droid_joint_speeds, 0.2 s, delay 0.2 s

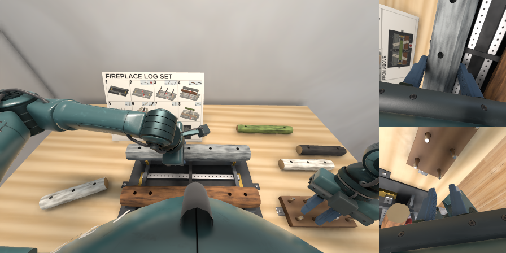R joints 49 98 -71 136 -84 73 -100, 216 -322 94, -22 21 -95, -70 -71 0, 24. L joints 81 30 -92 128 -122 84 10, 375 37 131, 36 -15 -92, -93 -3 -36, 54. Torso joints 398. Base. Head 2 46. Camera 110 3 527, 69 2 -72, 3 -100 0

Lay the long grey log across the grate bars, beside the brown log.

[0.00, 0.00, 0.00, 0.00, 0.00, 0.00, -0.01, 0.78, 0.00, -0.01, 0.00, -0.01, 0.00, 0.00, 0.00, 0.59, 0.000, 0.000, 0.000, 0.00, 0.00, 0.00]
